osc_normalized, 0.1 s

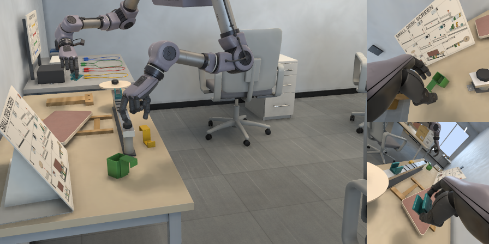R 363 -337 937, 6 15 -99, 18 97 15, 21, tips 14 21 124, 22 68 126, 5 44 63, -12 43 56, -28 40 51. L 390 330 931, 0 0 -100, -100 0 0, 47, tips 15 -16 125, 23 -77 126, 5 -78 126, -11 -40 66, -27 -38 59. Base. Camera 911 1391 1336, -52 -79 -34, -83 55 -1

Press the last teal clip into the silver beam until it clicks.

[-0.092, 0.114, 0.002, 0.029, 0.172, -0.066, 0.89, 0.000, 0.000, 0.000, 0.000, 0.000, 0.000, 0.000, 0.000, 0.000, 0.000, 0.000, 0.000, 0.000, 0.000, 0.000, 0.000, 0.000, 0.000, 0.000, 0.000, 0.000, 0.03, 0.000, 0.000, 0.000, 0.000, 0.000, 0.000, 0.000, 0.000, 0.000, 0.000, 0.000, 0.000, 0.000, 0.000, 0.000, 0.000, 0.000, 0.000]
